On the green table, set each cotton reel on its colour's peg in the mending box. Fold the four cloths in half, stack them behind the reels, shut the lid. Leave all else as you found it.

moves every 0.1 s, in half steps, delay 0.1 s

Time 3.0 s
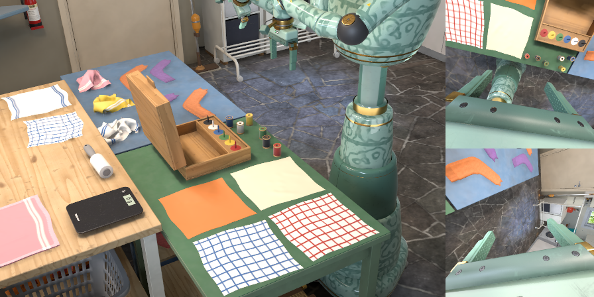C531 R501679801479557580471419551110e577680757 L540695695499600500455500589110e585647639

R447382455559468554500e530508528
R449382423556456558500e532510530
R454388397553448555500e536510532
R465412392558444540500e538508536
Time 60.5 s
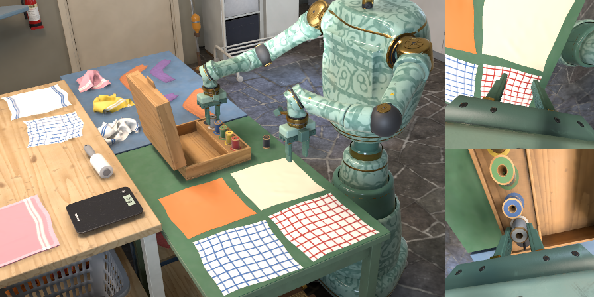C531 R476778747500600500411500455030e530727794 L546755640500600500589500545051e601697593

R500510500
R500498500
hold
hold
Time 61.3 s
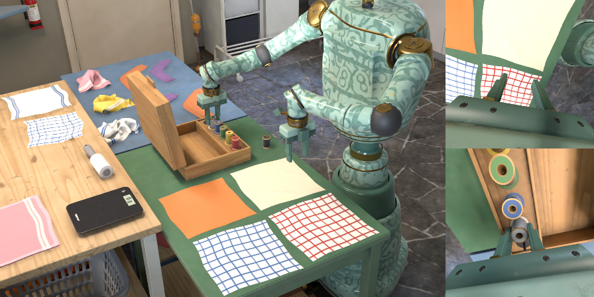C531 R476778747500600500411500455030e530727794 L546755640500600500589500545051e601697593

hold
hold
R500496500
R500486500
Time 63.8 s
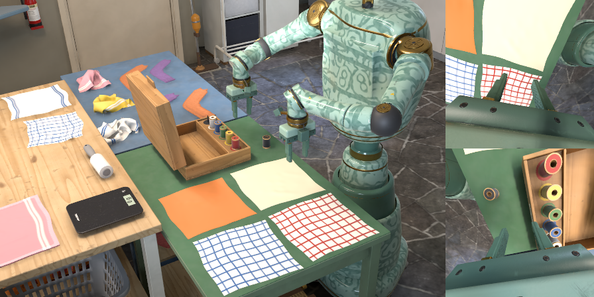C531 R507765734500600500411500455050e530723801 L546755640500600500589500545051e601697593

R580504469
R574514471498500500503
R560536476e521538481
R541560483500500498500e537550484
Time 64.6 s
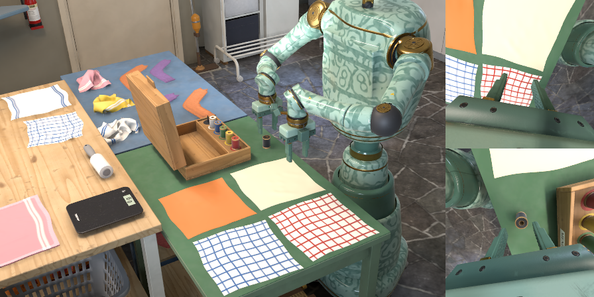C531 R529783726501600501411501455053e540736796 L546755640500600500589500545051e601697593

R500544500
R500528502
R500512500
hold
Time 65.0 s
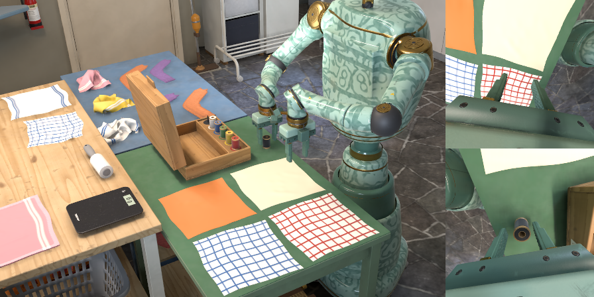C531 R529791726501600500411501455053e543739796 L546755640500600500589500545051e601697593

hold
R500498500500500502471
hold
hold
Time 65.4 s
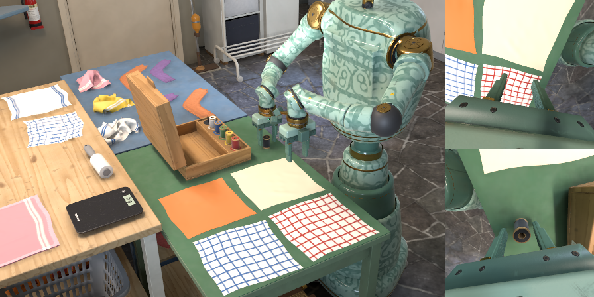C531 R529791725500600500411500455035e543739796 L546755640500600500589500545051e601697593

hold
hold
R500500502500500500492
hold
hold
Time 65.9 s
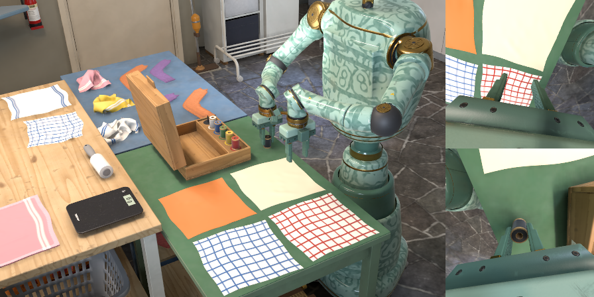C531 R529791726500600500411500455029e543739796 L546755640500600500589500545051e601697593

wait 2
R502494500
R502484500
R500468500
R502454500
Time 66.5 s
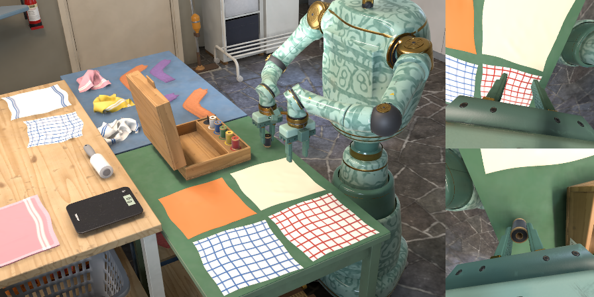C531 R529789726500600500411500455029e543738796 L546755640500600500589500545051e601697593

R502438500
R502426500500500498500
R502418500e458464495
R498418502
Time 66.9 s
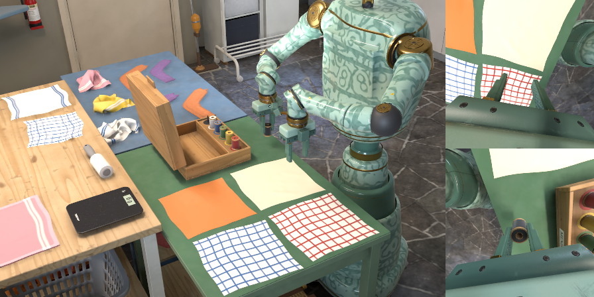C531 R529773726500600500411500455029e535731796 L546755640500600500589500545051e601697593

R485422509
R469434520
R448458529
R434482536
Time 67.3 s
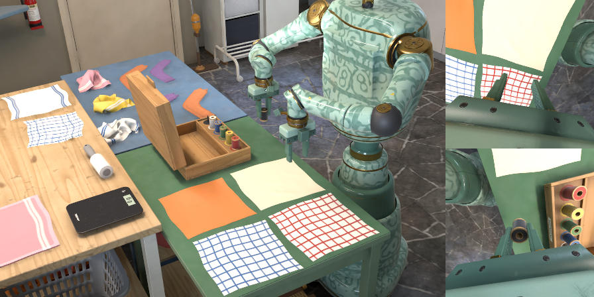C531 R524761728500600500411500455029e528723798 L546755640500600500589500545051e601697593

R427494539e510492527
R425498541e513498523
R425500541e509496519
R425500543e505494514
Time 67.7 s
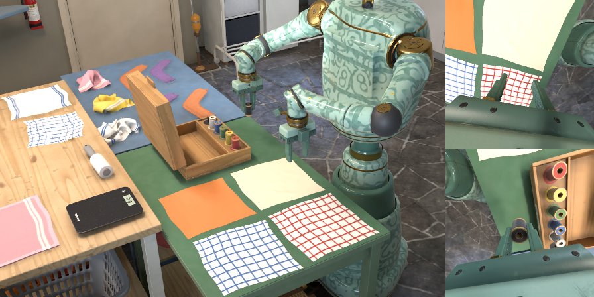C531 R507760737501600500411501455029e529720804 L546755640500600500589500545051e601697593

R427498541e503496510
R427498541e502498504
R427498541
R427498541502500502500
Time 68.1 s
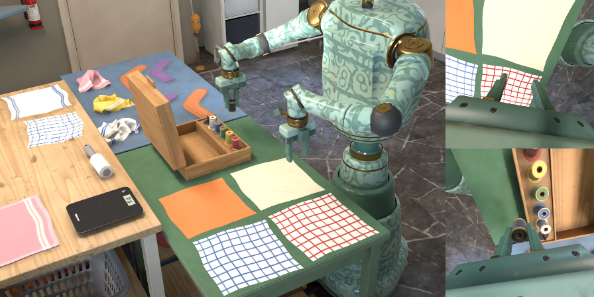C531 R493759745501600500411501455029e530719805 L546755640500600500589500545051e601697593

R427498541
R427500539
R429508538
R436516534e494514476
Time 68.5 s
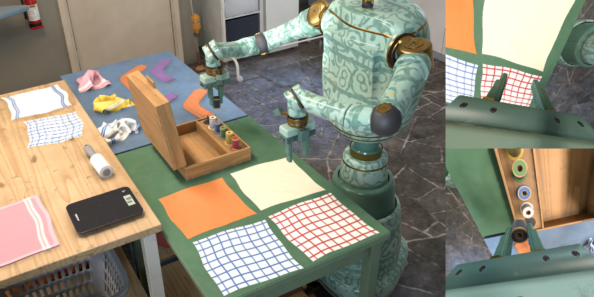C531 R478760753501600500411501455029e528718804 L546755640500600500589500545051e601697593

R458530523e502522476
R479540511
R496534502
R500522500
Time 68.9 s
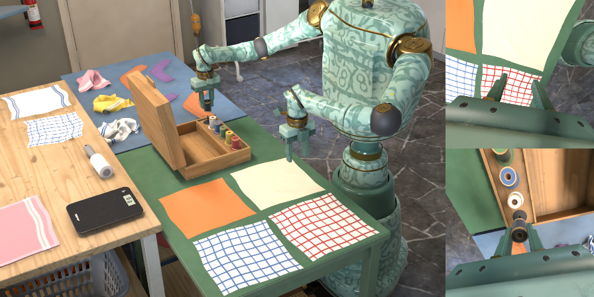C531 R470767758501600500411501455029e528721799 L546755640500600500589500545051e601697593

hold
hold
R502500498
R502500500
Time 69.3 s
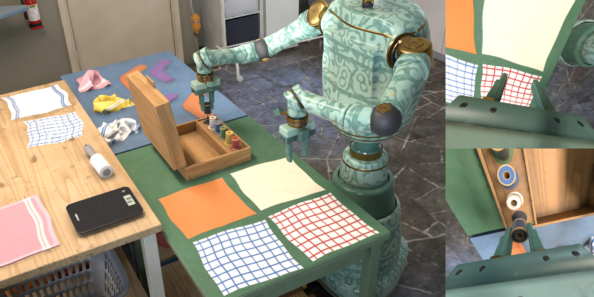C531 R471768758500600500411500455029e529723799 L546755640500600500589500545051e601697593

hold
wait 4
R500500500
R500504500
R500510500
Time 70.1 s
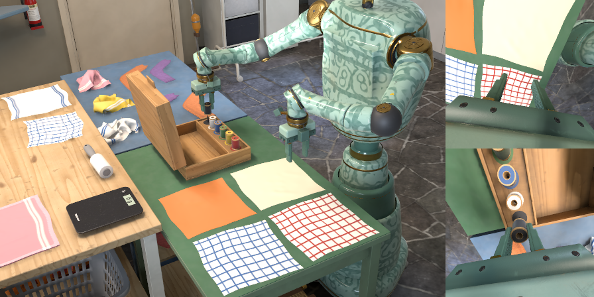C531 R470769758500600500411500455029e529723799 L546755640500600500589500545051e601697593

R502512500
R502510500
R500510500
R500510500
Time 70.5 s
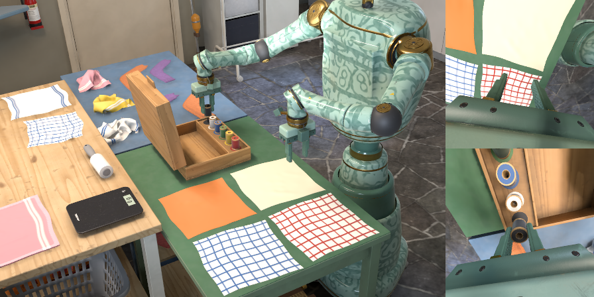C531 R471771758500600500411500455029e529724798 L546755640500600500589500545051e601697593

R500510500
R502510500
R502512500
R500512500
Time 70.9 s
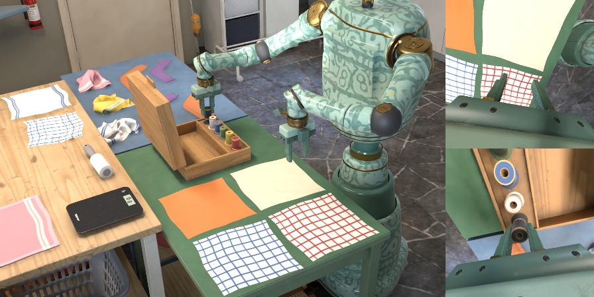C531 R471774758500600500411500455029e530725798 L546755640500600500589500545051e601697593

R500510500
R500510500
R502510502
R502512502
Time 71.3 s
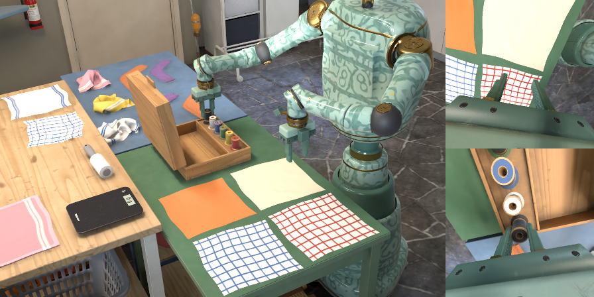C531 R470776758500600500411500455029e530726797 L546755640500600500589500545051e601697593

R500510500
R500510500
R500510500
R502510500
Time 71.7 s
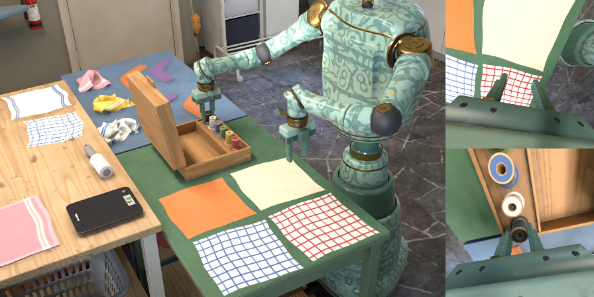C531 R471779758500600500411500455029e531727797 L546755640500600500589500545051e601697593

R500498500
hold
hold
hold
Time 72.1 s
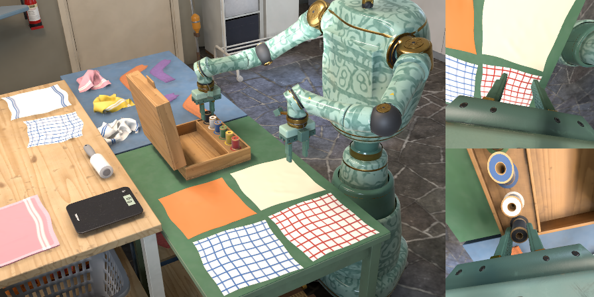C531 R470779758500600500411500455029e531727797 L546755640500600500589500545051e602697593

hold
R502500500
R502500500500500500515
R500498500500500502500
hold
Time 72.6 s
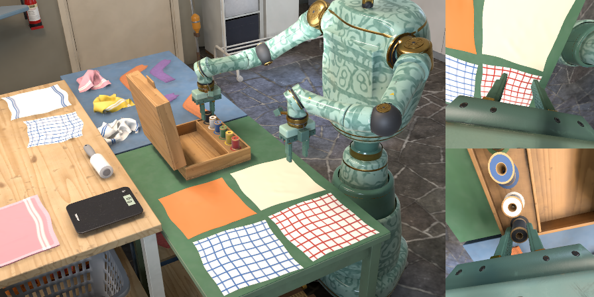C531 R471779758500600500411500455043e531727797 L546755640500600500589500545051e601697593

hold
R502498500
R502486500
R502472500
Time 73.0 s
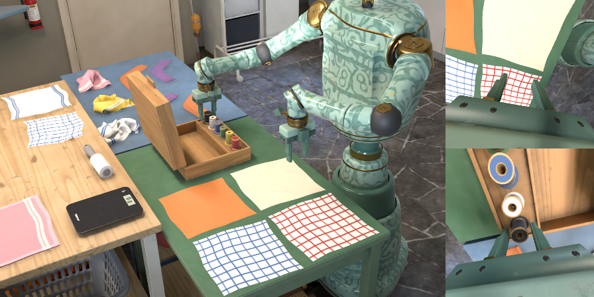C531 R471778758500600500411500455044e531726797 L546755640500600500589500545051e601697593

R500456500
R502450500
R502454500
R502466500
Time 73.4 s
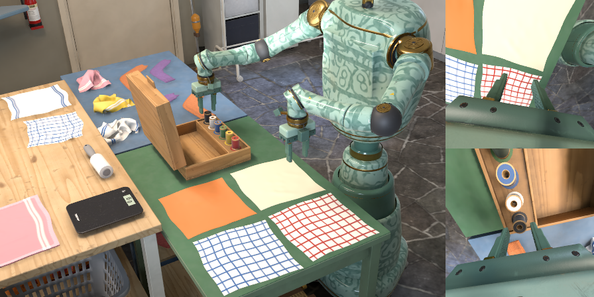C531 R471768758499600500411499455044e529722800 L546755640500600500589500545051e601697593

R502482500
hold
hold
hold
R504494494 L500498500
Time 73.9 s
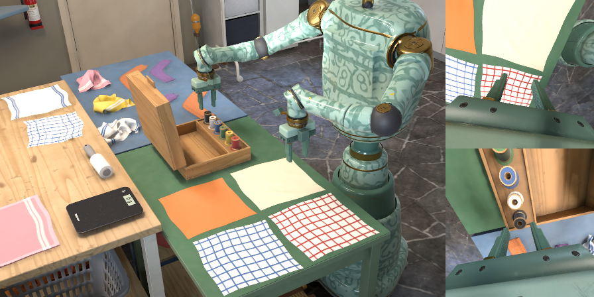C531 R471766758499600500411499455044e528721800 L546755640500600500589500545051e601697593

R509486487 L500496502
R518470475 L498494502
R526458464 L496494502500502500500
R535452452 L496492504
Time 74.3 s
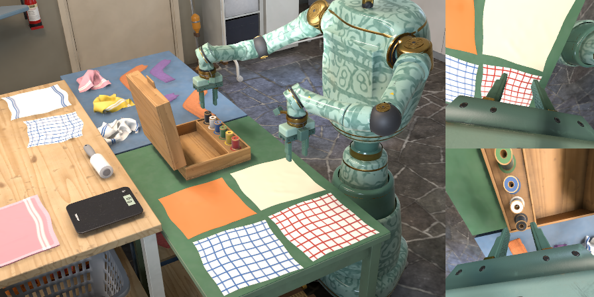C531 R474761753499600500411499455044e527719800 L546754640500600500589500545051e601697593

R542454443500500498503 L496490504500502500500
R548460435 L494490504
R550470431 L494490504500502500500
R553480427498502500500 L494490504
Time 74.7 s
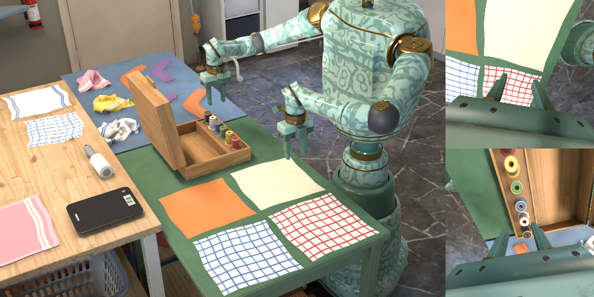C531 R483753740499600501411500455047e523715797 L544752641500600500590500544051e599695594

R555486425e484500465 L494490504500502500500
R557488425500502498500e483500459 L494490506
R555490427500502498500e481498455 L494490504500502500500
R555490427e483496453 L494488504
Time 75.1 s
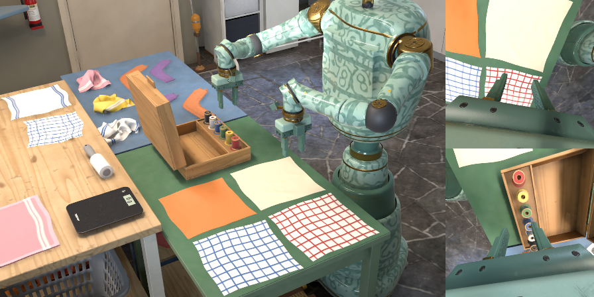C531 R494750724499600501410500456047e519714789 L543751642501600500590499543051e598694594

R555490427498502500500 L494488504500502500500
R555490427498504500500 L496490506
R555492427 L496490506500502500500
R555490427500502498500 L494490504
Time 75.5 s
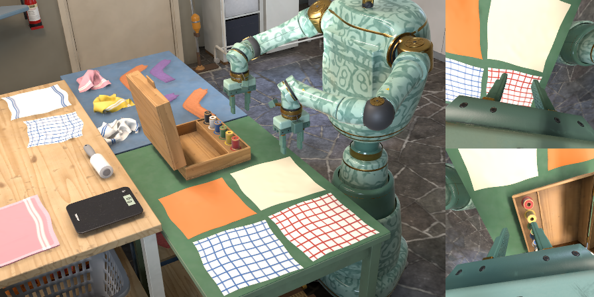C531 R504749711499600500409499458047e516713781 L542749643501600500591499542051e597693595

R555490427500502498503e490494431 L494490504500502502500
R555490427e494498430 L494490504
R555492427498502500500e498494430 L494490504500502500500
R550492435e500492436 L496490504
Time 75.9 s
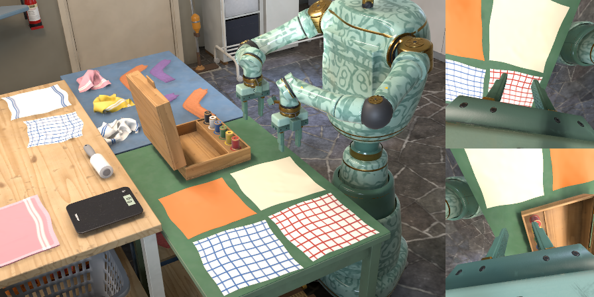C531 R516747696499600501409500459050e514711767 L540747643500600500591500541051e595692596

R542492445e504492442 L496490504500502500500
R530494462500502500500e503496458
R517496477 L498496502
R509498489
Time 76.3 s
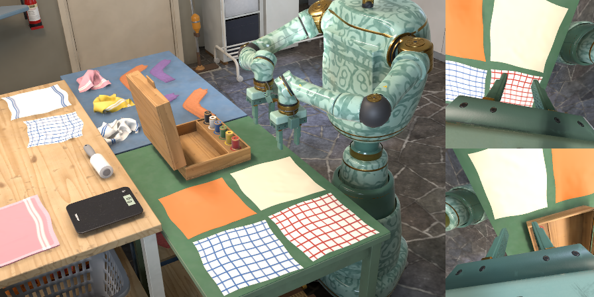C531 R523746685499600501408500461050e514710753 L539745644500600500592500540051e594691596

hold
hold
R502500502
hold
R500508500e490486505 L500508500e498502498
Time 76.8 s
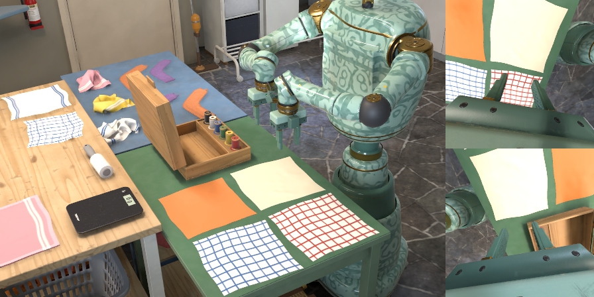C531 R524745685499600500408500461050e514709753 L539745644500600500592500540051e594691596

R500520500e477476509 L500520500e496508496
R498534500e473482508 L500534500e494518494
R498546500e476496506 L500544500e493528492
R500554498e478508503 L500556500e493536492
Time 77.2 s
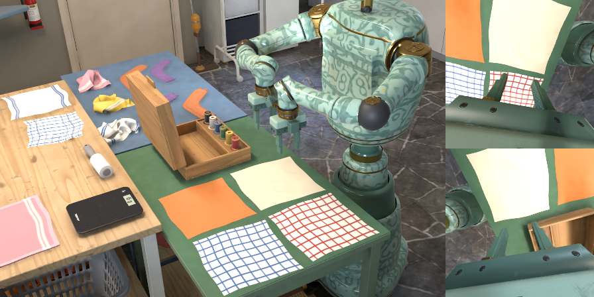C531 R524753684499600501408500461050e510707754 L539752644500600500592500540051e593695595

R502550500500498498500e480514501 L500550500e491536491
R500546500e482518501 L502546500e491538491
R500542500e484520499 L500540500e491536491
R502538500e484522499 L502540502500500498500e491536491
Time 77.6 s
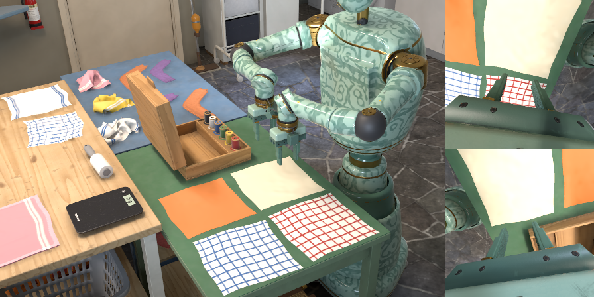C531 R524763684500600501408501460050e506710754 L539763644500600500592500540051e591703593

R502540500e484524499 L502542500e491536491
R500542500e484522497 L500540500e491536491
R500540500e484522497 L500538500e491534489
R500536500e484522497 L500536500e491532489
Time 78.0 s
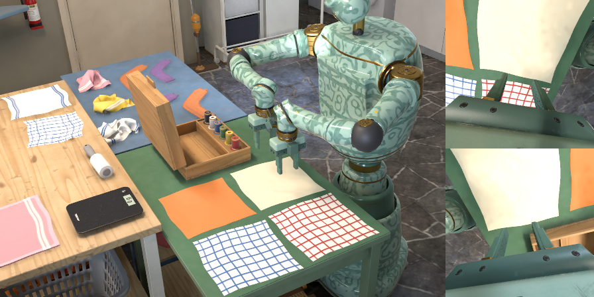C531 R524772684500600501408500460050e503715753 L539771644501600500592499540051e589710592

R502538502e484520497 L502538500e491532489
R502538500498500500500e484514497 L502538502e491530489
R502532500e484510495 L502532502e491526489
R502518502e484502493 L502520500500500502500e491516489
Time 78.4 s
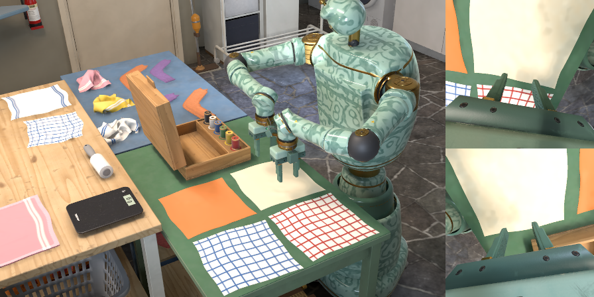C531 R524780684500600500408500460050e499719752 L539779644501600500592499540051e587717590

R500506502500500502500e490490495 L502506500e494504494
Le498496498
R502496500
hold
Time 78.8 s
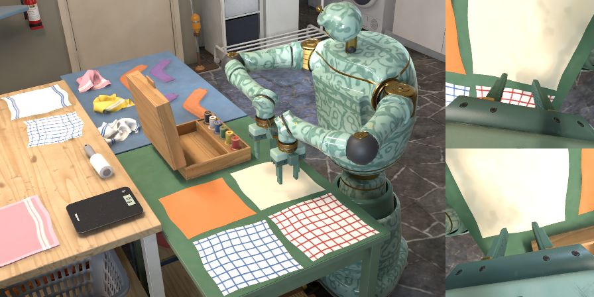C531 R524780684499600500408499460050e498717752 L539780644500600500592500540051e586717589

hold
R500506500 L500506500
R502512502 L500510502
R500520502 L500518502
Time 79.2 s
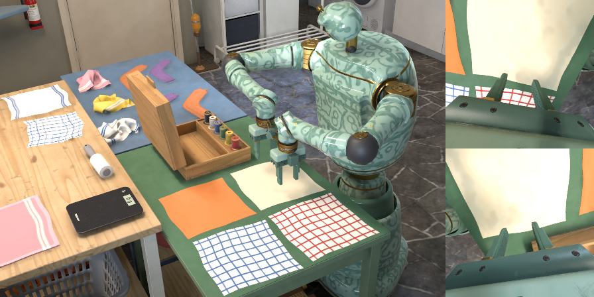C531 R524781685499600500408499460050e498718751 L539781644500600500592500540051e586717589

R500528502 L500526500
R500536502500500498500 L500534500
R500542504 L500538500
R498540504 L498538500
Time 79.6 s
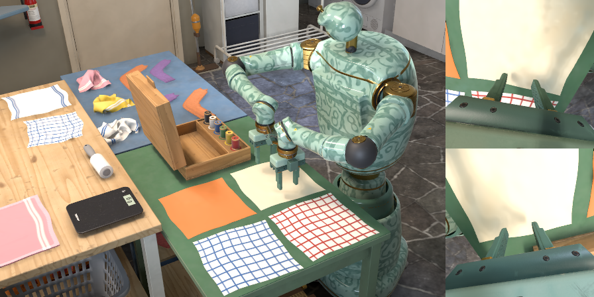C531 R524789685500600500408500460050e498723752 L539788644500600500592500540051e586722590

R500534504 L498532500500502500500
R500524502 L500522500
R500514500 L502514500
R500506500 L500506500
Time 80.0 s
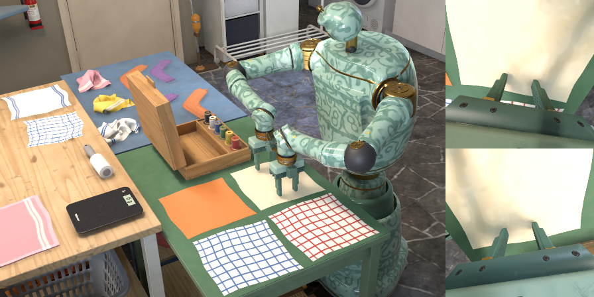C531 R523794685500600500408500460050e499727752 L539793644501600500592499539051e586725590

hold
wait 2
R502500500
R502502500 L502502500
R502504500 L502504500
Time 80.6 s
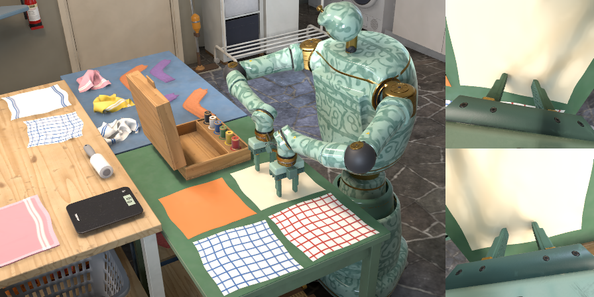C531 R523795685500600500408500460050e499727752 L539793644500600500592500539051e586726590

R500506500 L502506500
R500506500 L500506500
R500506502 L500506500500500500497
hold
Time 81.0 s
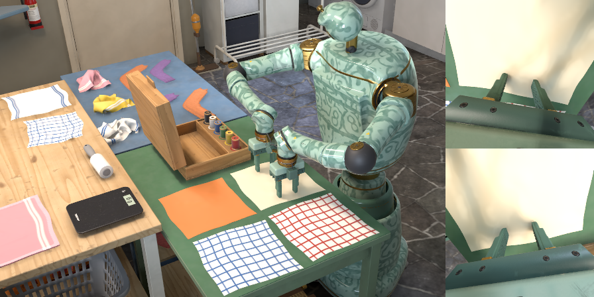C531 R523795685500600500408500460050e499728752 L539794644500600500592500539051e586726590

hold
R500506500500502500495 L502506502500500498496
R500504500
L504504502
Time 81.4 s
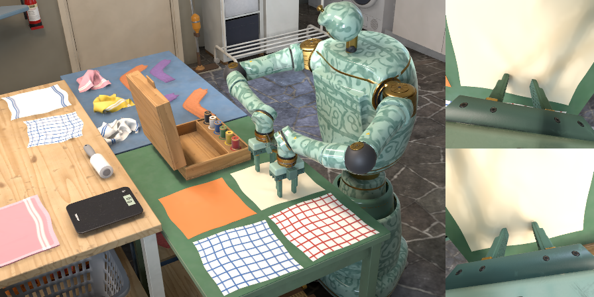C531 R524795685501600501408501461045e499728752 L538794643500600499592501539045e586726590

R498504500
R498504500498500502492 L502504502502500498493
hold
L504506500
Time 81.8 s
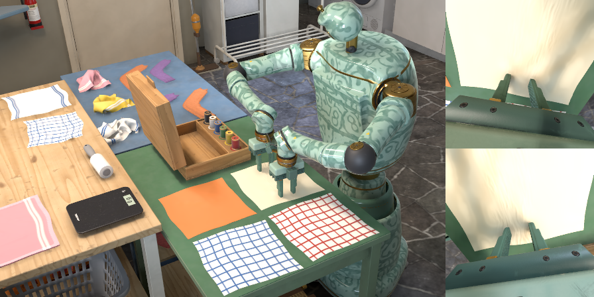C531 R524795686501600500408501461038e499728752 L538794644500600500592500539038e586726590

hold
R496504500500500502496 L504506502500500498496
hold
hold
hold
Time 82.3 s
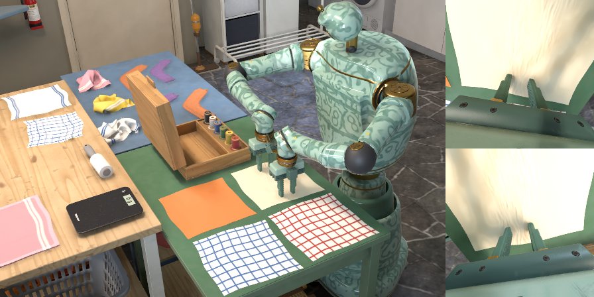C531 R524795686501600501408502461034e499728752 L538794644500600499592501539035e586726590

R496502500500500502494 L502504500502500498493
R496504500
L502506500
R498504500
R498504500498500502495 L504506500500500498496
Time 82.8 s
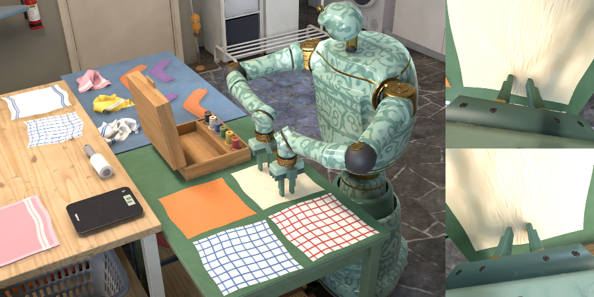C531 R524795686501600501408501461028e499728752 L538794644500600500592500539028e586726590

hold
hold
hold
R496504500500500502494 L504506502500500498494
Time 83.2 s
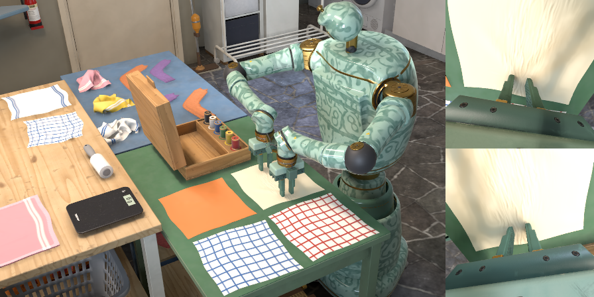C531 R524795686501600500408501461024e499728752 L538794643500600500592500539024e586726590

hold
hold
hold
R496504500500500502494 L502504500502500498494
hold
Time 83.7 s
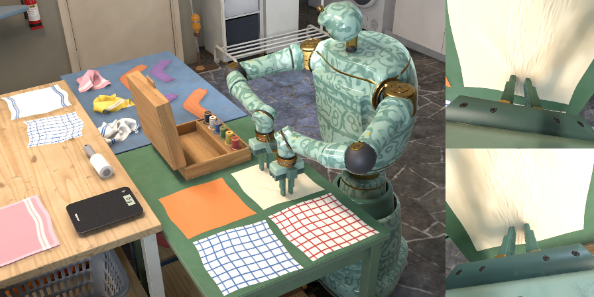C531 R524795686501600501408501461013e499728752 L538794644500600500592500539014e586726590

L502506500
hold
R498506500498498502496 L502506500500500498496
hold
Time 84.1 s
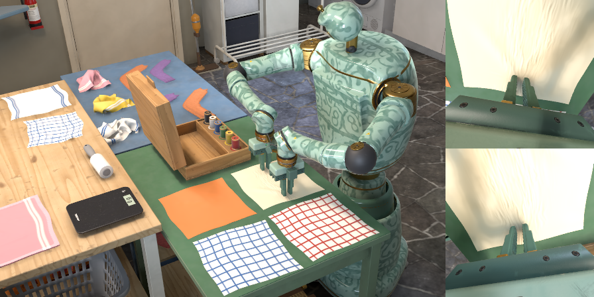C531 R524795686501600501408501461009e499728752 L538794643500600500592500539009e586726590

R498504500
hold
R498504500500500500495 L504504502500500500495
hold
hold
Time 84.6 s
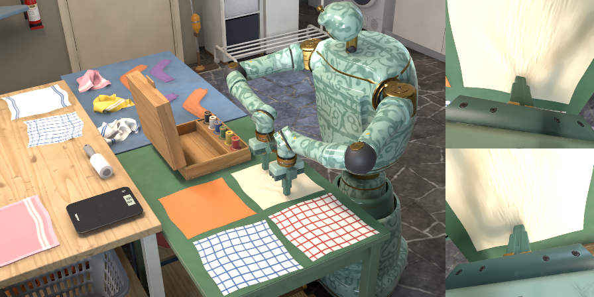C531 R524795686501600501408501460000e499728752 L538794644499600500592501539000e586726590

L502506500
hold
hold
hold
R496506500 L502504500
hold
R496504500
L502506500
hold
hold
hold
L502504500
hold
hold
L502506500
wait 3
R498506500 L502504500
hold
R498504500 L502506500
hold
hold
L502504500
hold
hold
L502506500
